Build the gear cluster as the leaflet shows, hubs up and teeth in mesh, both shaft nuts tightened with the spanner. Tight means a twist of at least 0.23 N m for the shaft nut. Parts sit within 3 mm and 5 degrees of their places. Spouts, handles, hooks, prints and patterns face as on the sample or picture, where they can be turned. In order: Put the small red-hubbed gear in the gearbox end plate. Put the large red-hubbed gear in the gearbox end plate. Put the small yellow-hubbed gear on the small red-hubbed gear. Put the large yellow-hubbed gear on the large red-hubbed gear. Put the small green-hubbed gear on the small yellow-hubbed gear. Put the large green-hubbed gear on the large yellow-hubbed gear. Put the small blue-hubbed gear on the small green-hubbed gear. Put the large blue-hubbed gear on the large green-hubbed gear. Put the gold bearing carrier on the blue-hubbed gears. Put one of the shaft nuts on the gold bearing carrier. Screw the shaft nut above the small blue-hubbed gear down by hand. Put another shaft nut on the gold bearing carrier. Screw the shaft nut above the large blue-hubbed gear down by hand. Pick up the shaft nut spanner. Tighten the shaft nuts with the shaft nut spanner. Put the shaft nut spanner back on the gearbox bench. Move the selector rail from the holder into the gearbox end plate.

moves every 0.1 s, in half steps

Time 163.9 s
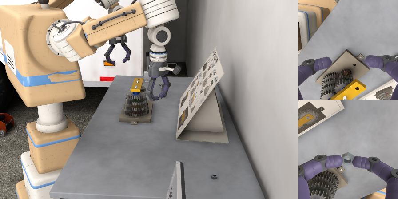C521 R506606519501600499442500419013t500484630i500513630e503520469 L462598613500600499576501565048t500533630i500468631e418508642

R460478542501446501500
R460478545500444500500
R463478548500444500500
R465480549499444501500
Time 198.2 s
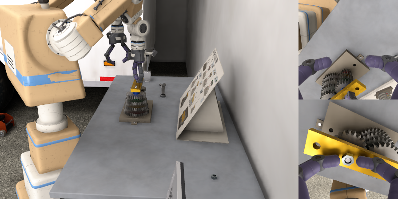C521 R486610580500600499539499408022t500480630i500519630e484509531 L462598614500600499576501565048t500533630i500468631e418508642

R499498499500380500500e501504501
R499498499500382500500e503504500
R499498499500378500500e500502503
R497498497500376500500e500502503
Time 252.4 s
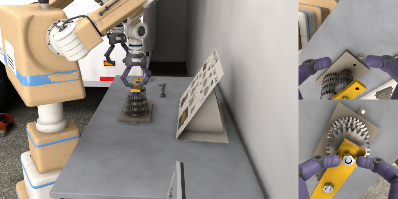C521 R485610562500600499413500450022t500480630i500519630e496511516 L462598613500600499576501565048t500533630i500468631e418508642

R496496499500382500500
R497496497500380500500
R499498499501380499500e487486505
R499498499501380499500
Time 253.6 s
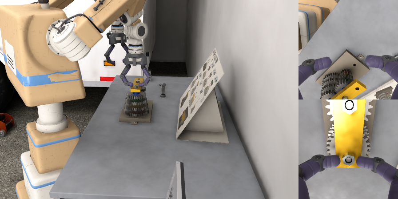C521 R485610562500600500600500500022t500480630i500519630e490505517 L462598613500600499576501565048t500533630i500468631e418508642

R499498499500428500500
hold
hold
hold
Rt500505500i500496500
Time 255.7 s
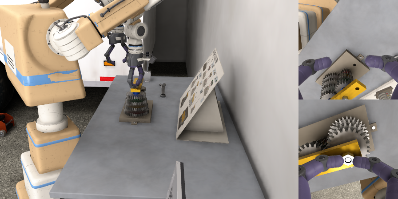C521 R485610562500600500448500415012t500485629i500514630e497513515 L462598613500600499576501565048t500533630i500468631e418508642

R499500499500620500500
R499498499500620500500
R499500499500622500500
R499500499500620500500e507514504
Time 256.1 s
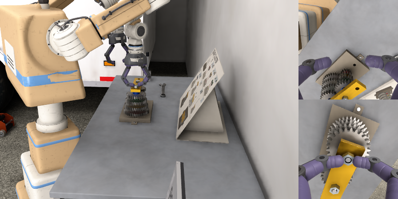C521 R485610562500600500401500485012t500486629i500514630e499516515 L462598613500600499576500565048t500533630i500468630e418508642

R499500499500620500500
R499500499500622500500
R497500497500624500500
R497500497500622500500e507514498
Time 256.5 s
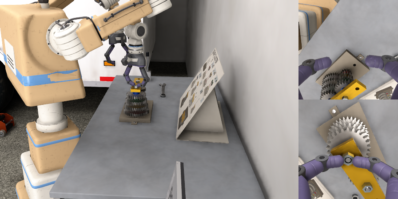C521 R485610562500600500426500567012t500486629i500514630e501519515 L462598613500600499576501565048t500533630i500468631e418508642

R497500497500622500500e499500501
R497498497500622500500e499496499
R497498497500620500500
R499500499500622500500
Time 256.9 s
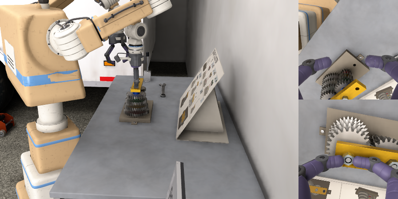C521 R485610562500600499504501600012t500486629i500514630e501520515 L462598614500600499576501565048t500533630i500468631e418508642

R499500499500614500500e507512498
R497500497500576500500
hold
hold
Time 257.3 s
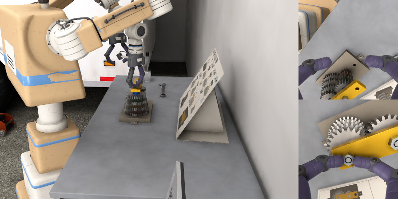C521 R485610562500600499547501588012t500486629i500514630e502521515 L462598614500600499576501565048t500533630i500468631e418508642

hold
Rt500503499i500495498
R499498499500496500500t500499500i500499500
R499498499500486500500t500498500i500502500
R497500497501468499500t500495500i500504500
R496500499500432500500i500504500
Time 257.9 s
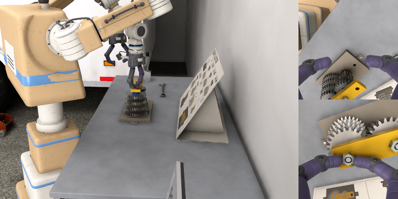C521 R485610562500600500537500593016t500483629i500516630e502521515 L462598613500600499576501565048t500533630i500468630e418508642

R497498500500400500500i500503500
R497496500500384500500
R499496499500378500500e490482502
R499496499500378500500
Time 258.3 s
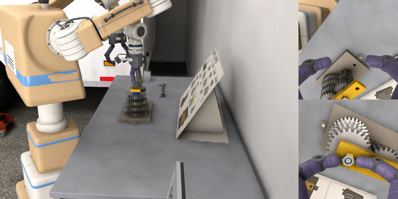C521 R485610562500600500461501592021t500481629i500519630e500519515 L462598613500600499576501565048t500533630i500468631e418508642

R499498499500376500500
R497498500500378500500
R497498500500378500500t500499501e489484506
R499498499500378500500
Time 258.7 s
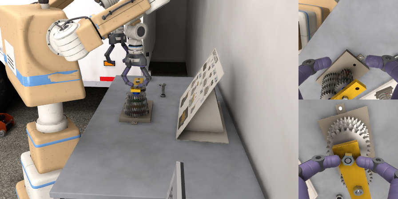C521 R485610562500600500404500526022t500480630i500519630e498515515 L462598613500600499576501565048t500533630i500468631e418508642

R499496499500380500500
R499496499500380500500
R497498500500378500500e487484505
R497498500499378499500
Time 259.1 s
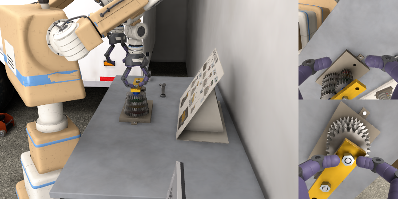C521 R485610562500600500418500443022t500480630i500519630e496512516 L462598613500600499576501565048t500533630i500468631e418508642

R497496500501380499500
R497496497500380500500
R498498496500378500500e489486503
R499498499500378500500
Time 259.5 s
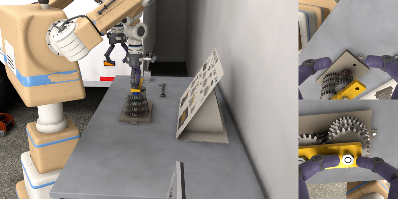C521 R485610562501600500492500400022t500480630i500519630e494509516 L462598613500600499576501565048t500533630i500468631e418508642

R497498500500380500500
R499498499500380500500
R499498499500378500500e486486506
R499496499500378500500
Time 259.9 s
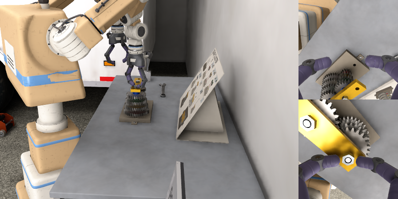C521 R485610562500600500572500430022t500480630i500519630e491506517 L462598613500600499576501565048t500533630i500468631e418508642

R497496500500378500500
R497498500500376500500e501502501
R499498499500388500500
R499498499500428500500
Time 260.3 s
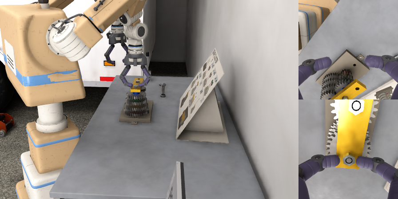C521 R485610562500600500600500510022t500480630i500519630e490505518 L462598613500600499576501565048t500533630i500468631e418508642

R499498499500474500500
hold
hold
Rt500506500i500496501
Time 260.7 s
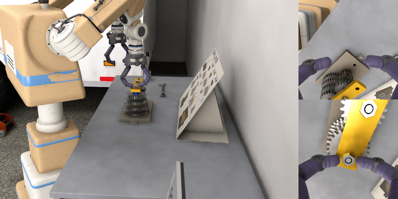C521 R485610562500600500598500521022t500480630i500519630e490505518 L462598613500600499576501565048t500533630i500468631e418508642

hold
Ri500495500
R499496499500504500500t500498500i500494500
R499498499500514500500t500499499i500497499
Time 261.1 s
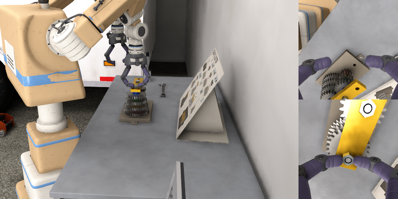C521 R485610562500600500598500519014t500483631i500515632e490505518 L462598613500600499576501565048t500533630i500468631e418508642

R497498497500530500500t500502498i500495497
R496498499500566500500t500505497i500493495
R496498499500600500500
R496498499501616499500t500504498i500492496
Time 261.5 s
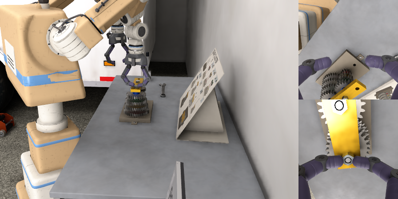C521 R485610562500600500594500465012t500485629i500514630e492507517 L462598613500600499576501565048t500533630i500468631e418508642

R496498499501620499500e510512498
R497498500500622500500
R497498500500622500500
R497498500500622500500
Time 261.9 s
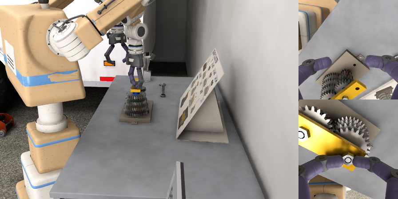C521 R485610562501600500533500406012t500485629i500514630e494509516 L462598613500600499576500565048t500533630i500468631e418508642

R497498500500620500500
R497498500500622500500e509514503
R499498499501624499500
R497498500501624499500
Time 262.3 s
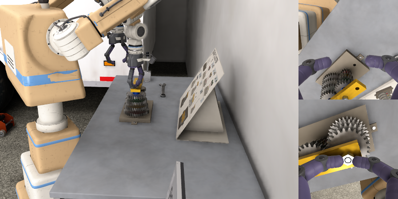C521 R485610562501600500449501414012t500485629i500514630e497512516 L462598613500600499576500565048t500533630i500468631e418508642

R499498499500622500500
R499498499499624501500e507516504
R499498499500622500500
R499498499500622500500
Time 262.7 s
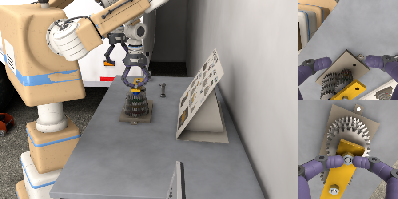C521 R485610562501600500401501485011t500485629i500513630e499516516 L462598614500600499576501565048t500533630i500468631e418508642

R499500499500622500500
R499500499500622500500e507514501
R499498499500620500500
R499498499500622500500
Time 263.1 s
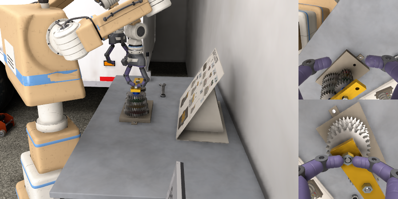C521 R485610562500600499426501567011t500485629i500513630e500519515 L462598614500600499576500565048t500533630i500468630e418508642

R497500497500622500500e506514500
R497500497500622500500e499496499
R497498497500622500500
R497498497500622500500
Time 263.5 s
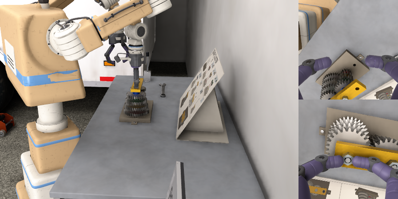C521 R485610562500600499505501600011t500485629i500513630e501520515 L462598614500600499576501565048t500533630i500468631e418508642

R497500497501614499500e507514498
R497500497501574499500
R497498497500528500500
hold
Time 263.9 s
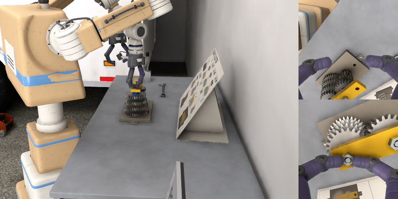C521 R485610562500600500547500588011t500485629i500513630e502521515 L462598614500600499576501565048t500533630i500468631e418508642

hold
Rt500503499i500494497
R497500497500494500500t500501500i500498499
R497500497500484500500t500499500i500501500
R497498497500470500500t500496500i500503500
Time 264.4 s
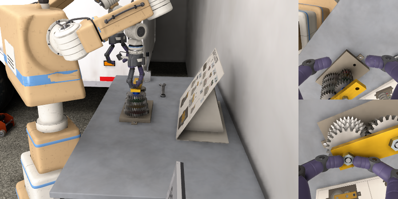C521 R485610562500600500543500590012t500485629i500514630e502521515 L462598613500600499576500565048t500533630i500468631e418508642

R496498499500436500500t500495500i500504500
R497498500500404500500t500497500e494488503
R499498499500386500500i500502500
R497498500500386500500
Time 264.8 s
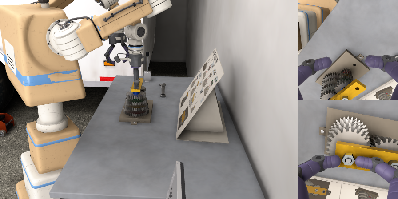C521 R485610562500600500483501599020t500481629i500518630e501519515 L462598613500600499576500565048t500533630i500468631e418508642

R497498500500384500500i500501500e492486503
R497496500500382500500t500499501
R499496499500382500500i500501500
R499498499500386500500
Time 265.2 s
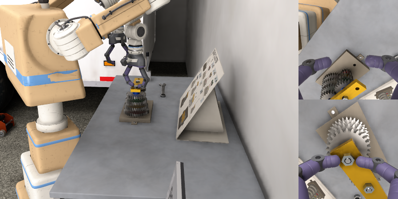C521 R485610562500600499415500553022t500480630i500519630e499516515 L462598613500600499576501565048t500533630i500468631e418508642

R499498499500384500500e489484503
R499498499500388500500
R497496500500430500500
R497496500500474500500
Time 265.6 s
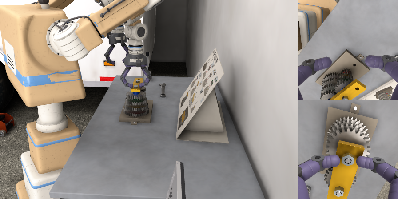C521 R485610562500600500401500485023t500480630i500519630e497513516 L462598613500600499576501565048t500533630i500468631e418508642

R499498499
hold
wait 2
Rt500505500i500495500
hold
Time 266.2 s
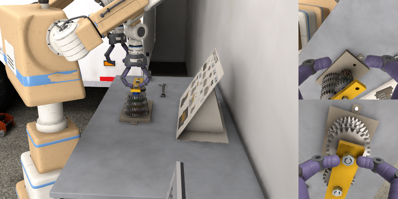C521 R485610562500600500401500483021t500481630i500518630e497514516 L462598613500600499576501565048t500533630i500468631e418508642

Rt500505500i500495500
R497498500500504500500t500503500i500495500
R497498500500514500500t500499499i500499499
R497498500500528500500t500500498i500496497
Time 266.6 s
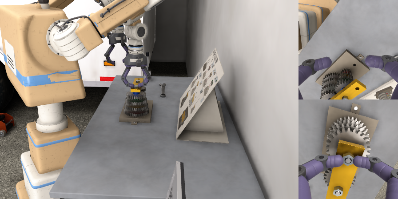C521 R485610562500600500401500487013t500484630i500515631e497514516 L462598613500600499576501565048t500533630i500468630e418508642

R499498499501554499500t500503497i500493496
R499498499501578499500
R499498499500590500500t500504499e504510501
R499498499500590500500i500493497
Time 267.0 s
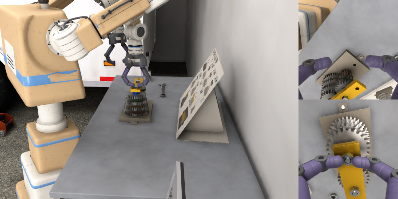C521 R485610562500600500407500536012t500485629i500514630e499516515 L462598613500600499576501565048t500533630i500468631e418508642

R499498499500592500500
R499498499500592500500t500504499i500492497
R499498499500594500500
R497500497500588500500e506510500
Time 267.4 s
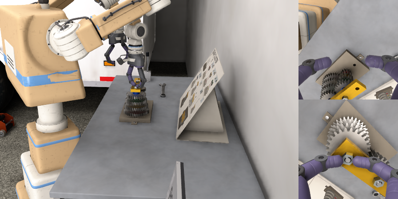C521 R485610562500600500449501586013t500484630i500514631e500518515 L462598613500600499576500565048t500533630i500468631e418508642

R497500497500556500500
hold
hold
hold
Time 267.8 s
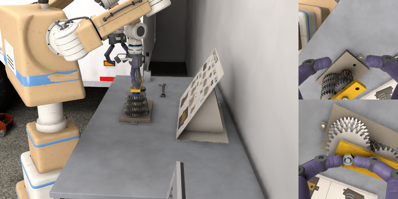C521 R485610562500600499472501596013t500484630i500515631e500518515 L462598614500600499576500565048t500533630i500468631e418508642

R500502497500514500500
R500502497500532500500
R500502497500548500500
R499502499500558500500
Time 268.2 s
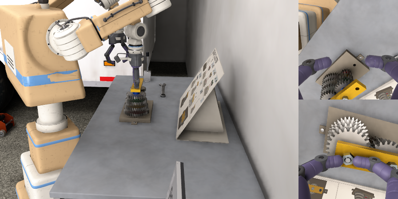C521 R485610562500600500493500600013t500485630i500514630e501519515 L462598614500600499576501565048t500533630i500468630e418508642

R497502497500562500500
R497500497500560500500
R497500497500538500500t500502499i500495498
hold
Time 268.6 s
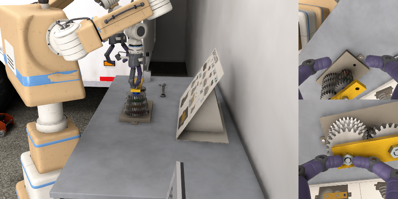C521 R485610562500600500531500595012t500485629i500514630e502521515 L462598614500600499576501565048t500533630i500468631e418508642

R498502496t500503499i500494497
Ri500493496
Ri500494497
Rt500501500i500498499
Rt500499500i500501500
Rt500496500i500503500
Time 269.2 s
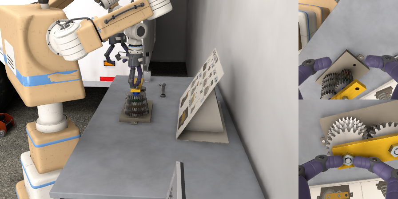C521 R485610562500600500532500595013t500485629i500514630e502521515 L462598614500600499576501565048t500533630i500468631e418508642

Rt500494500i500505500
Rt500494500i500508500
Rt500496501
Ri500503501
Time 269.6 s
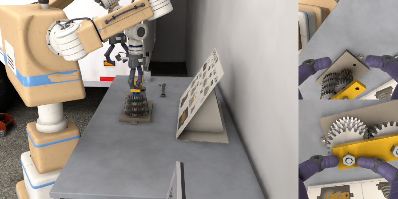C521 R485611562500600499532501595027t500478629i500522630e502522515 L462598613500600499576501565048t500533630i500468630e418508642

hold
hold
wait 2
R497494500e497492500
R497476500e493480496
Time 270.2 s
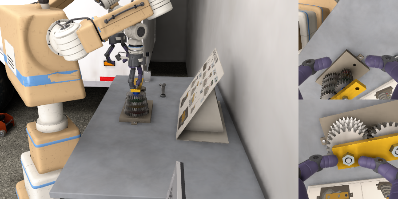C521 R485610562500600500532500595028t500477630i500522631e501521515 L462598613500600499576501565048t500533630i500468630e418508642

R498456496e487462488
R505432480e483444465
R509418462e486442445
R515412443e482438426
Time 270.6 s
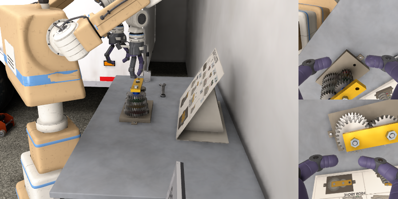C521 R486595556500600500532500595028t500477630i500522631e498511508 L462598614500600499576501565048t500533630i500468631e418508642

R518416432500500500500e478442416
R520420426e476452412
R522424424e466456413
R519430427e464464422
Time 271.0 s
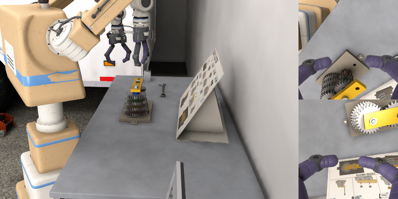C521 R491579541500600501532499595028t500477630i500522631e493499488 L462598613500600499576501565048t500533630i500468631e418508642

R516436436e467474436
R511452453e473478458
R506468470e474480478
R501484487e484488493
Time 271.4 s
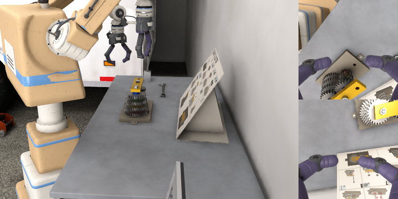C521 R494571532500600501532499595028t500477630i500522631e486495477 L462598613500600499576501565048t500533630i500468631e418508642

hold
hold
hold
hold
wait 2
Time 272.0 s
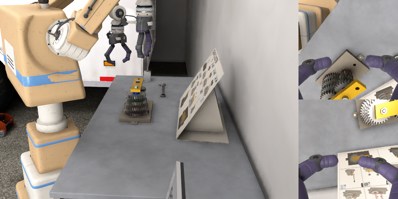C521 R494571532500600500532500595028t500477630i500522631e485494477 L462598613500600499576500565048t500533630i500468631e418508642

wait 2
B500500498
B500500490
B500500479
B500500467
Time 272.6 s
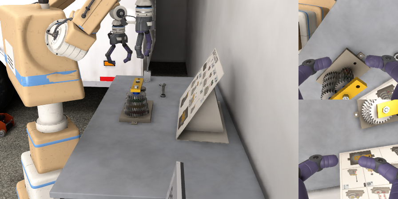C521 R493571529500600500535500594028t500477630i500522631e483494474 L464598612500600499577501563048t500533630i500468631e421508641

B500500456
B500500446
B500499437
B500499431
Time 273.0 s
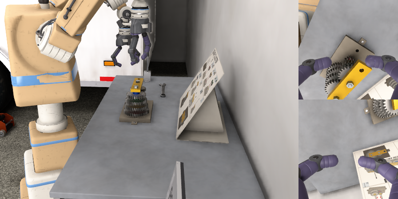C521 R490571515500600500549500587028t500477630i500522631e472494462 L474598600500600499586501551048t500533630i500468631e435508636

B501500427
B501500422
B500500420
B500500420
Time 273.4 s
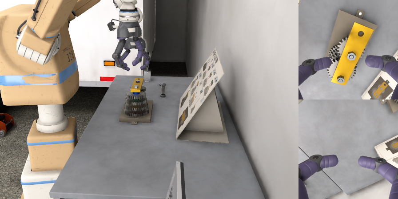C521 R481571495500600500567500574028t500477630i500522631e451494447 L484598582500600499595501530048t500533630i500468631e454508625

B500500421
B500499424
B500499428
B500500437
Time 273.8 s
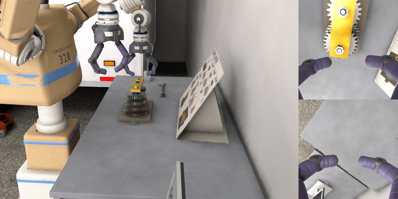C521 R467571477500600500582500558028t500477630i500522631e428494438 L490598561500600499600501508048t500533630i500468631e470508611

B500500444
B500500454
B500500465
B500500476
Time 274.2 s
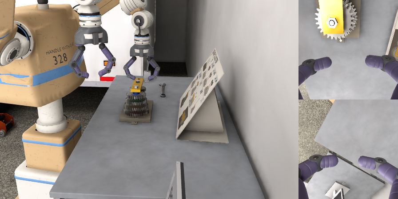C521 R457571468500600500589500546028t500477630i500522631e412494435 L491598548499600499600501494048t500533630i500468630e479508600

B500500487
hold
hold
L499498504t500499500i500501500 B500500500
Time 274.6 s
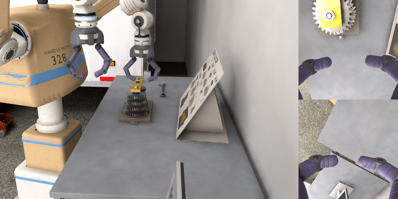C521 R455571467500600500590500544028t500477630i500522631e410494434 L491598546499600499600501492048t500533630i500468631e480508598

L499500510500494500500t500493500i500507500
L503502520500484500500t500496500i500506498
L507504537500470500500i500504500
L512508552500458500500t500495500i500504501
